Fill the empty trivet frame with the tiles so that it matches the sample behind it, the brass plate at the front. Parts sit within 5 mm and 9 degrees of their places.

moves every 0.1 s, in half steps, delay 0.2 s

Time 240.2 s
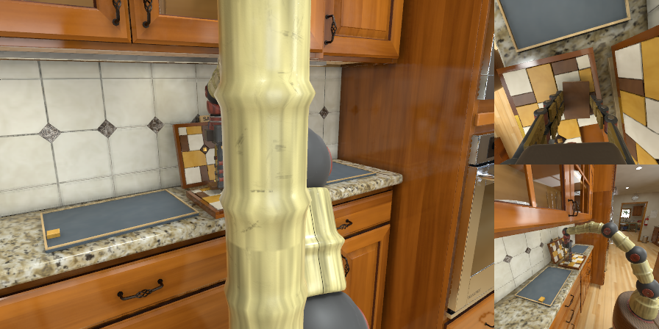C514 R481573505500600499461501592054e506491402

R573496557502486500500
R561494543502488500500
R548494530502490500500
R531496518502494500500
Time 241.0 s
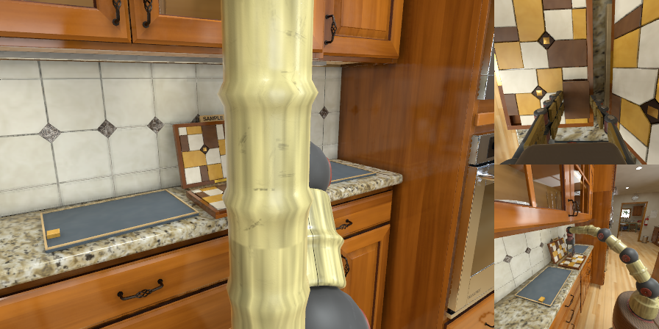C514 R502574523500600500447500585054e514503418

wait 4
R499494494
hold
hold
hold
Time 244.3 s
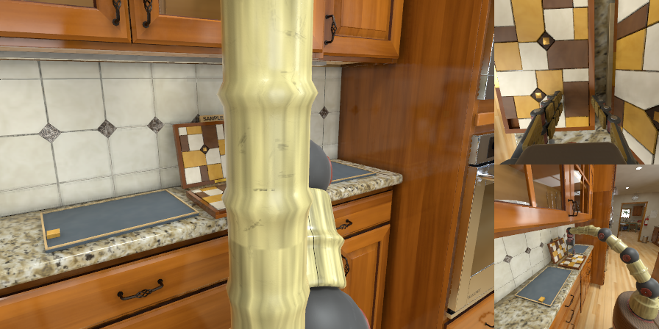C514 R501575522500600500447500585061e514503417

R440490444
R427492433
R419496424
R416496421500500500496
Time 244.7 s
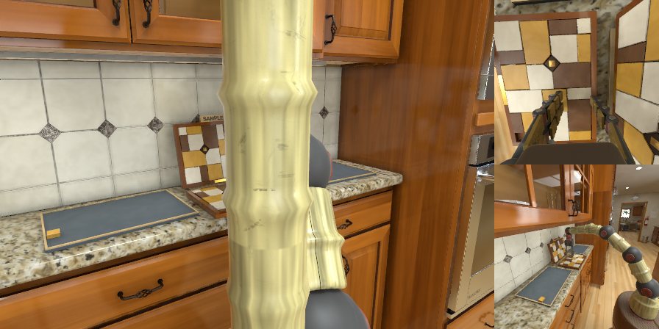C514 R491574513500600500447500585057e511497411

R416496421
R418494420498500500497
R418496420
R417496419
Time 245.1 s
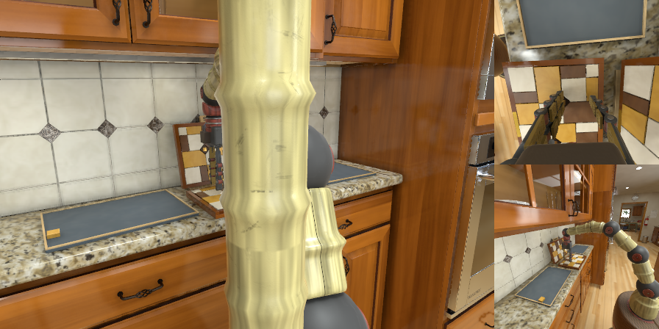C514 R474574498500600501447500585052e505489399

R417496419
R418494420500500502496
R418496420
R418496420
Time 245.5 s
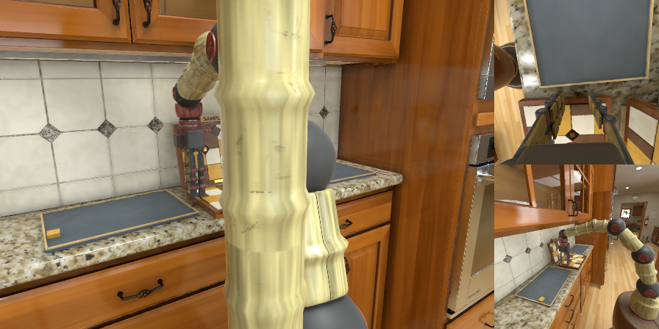C514 R457574482500600500447500585050e500484389

R416496421
R416496421498502500497
R414498423
R415496425
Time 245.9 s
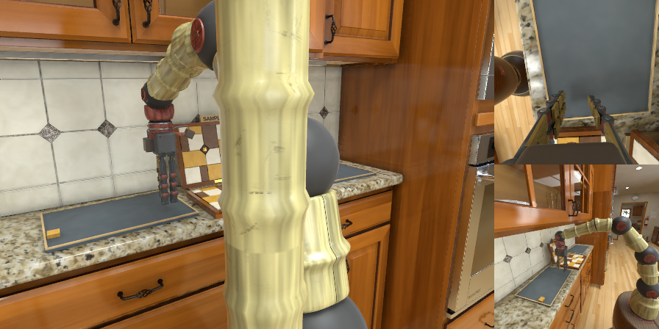C514 R440574466500600501448500585046e496481380

R413496426
R411496428499500502496
R410496431
R408496433499500502497
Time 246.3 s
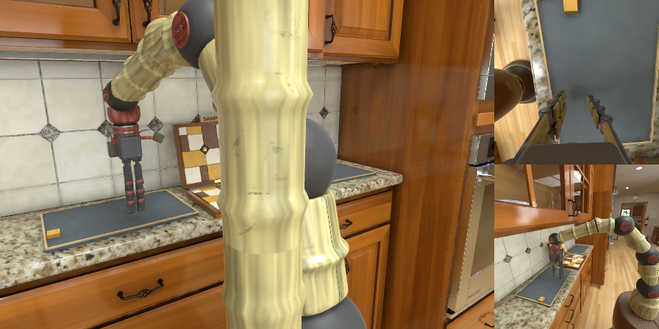C514 R422574451501600500448500586043e491481374

R407498435
R408498439
R414498446
R422500455
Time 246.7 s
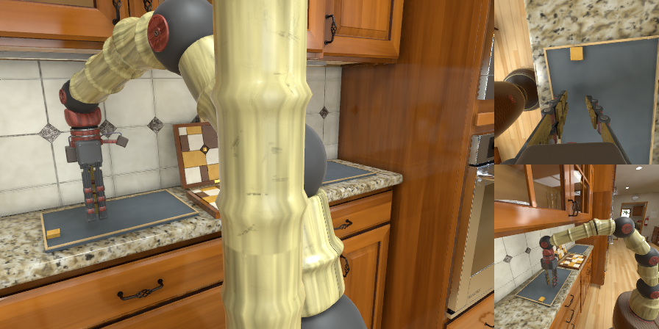C514 R403574438500600500448500586038e483482371

R436502463
R450504472500500500497
R468504485500500500497
R482504492
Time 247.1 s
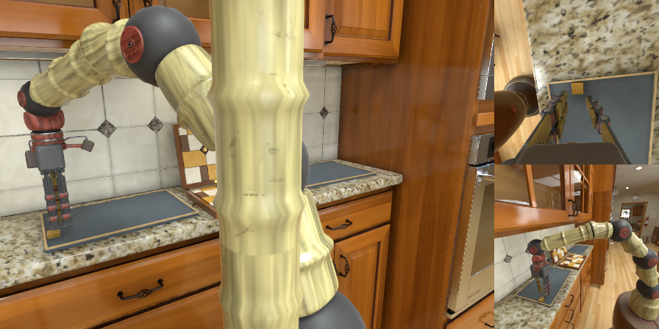C514 R388575429500600500448500586038e474486370

R495502497
R501498498500500502497
hold
hold
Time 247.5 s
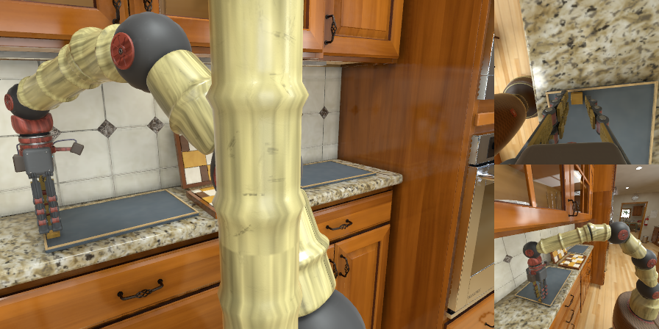C514 R384576427501600500448500586035e470488370

R502498501
hold
hold
hold
